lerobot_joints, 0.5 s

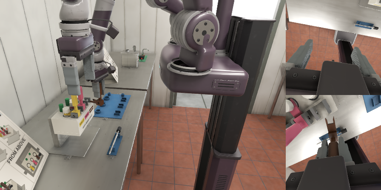R joints -26 55 1 105 0 20 45, 421 -10 243, -1 -1 -100, -31 -95 1, 25. L joints 21 7 18 118 1 38 -22, 349 300 427, 0 -1 -100, 0 -100 1, 94. Torso joints 974. Base. Camera 136 756 624, 10 -89 -44, -99 -12 2
{"right_j1.pos": -26.3, "right_j2.pos": 54.6, "right_j3.pos": 1.0, "right_j4.pos": 104.9, "right_j5.pos": -0.2, "right_j6.pos": 20.0, "right_j7.pos": 44.6, "right_grip.pos": 27, "left_j1.pos": 21.2, "left_j2.pos": 6.6, "left_j3.pos": 18.1, "left_j4.pos": 117.8, "left_j5.pos": 0.5, "left_j6.pos": 37.7, "left_j7.pos": -21.7, "left_grip.pos": 100, "t1.pos": 973.9, "forward.pos": 0.0, "left.pos": 0.0, "turn_left.pos": 0.0}

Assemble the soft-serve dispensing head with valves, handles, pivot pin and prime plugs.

{"right_j1.pos": -26.5, "right_j2.pos": 56.0, "right_j3.pos": 0.2, "right_j4.pos": 101.9, "right_j5.pos": 0.0, "right_j6.pos": 22.3, "right_j7.pos": 40.5, "right_grip.pos": 16, "left_j1.pos": 21.2, "left_j2.pos": 6.6, "left_j3.pos": 18.1, "left_j4.pos": 117.8, "left_j5.pos": 0.5, "left_j6.pos": 37.7, "left_j7.pos": -21.7, "left_grip.pos": 100, "t1.pos": 973.9, "forward.pos": -0.1, "left.pos": 0.0, "turn_left.pos": 0.0}
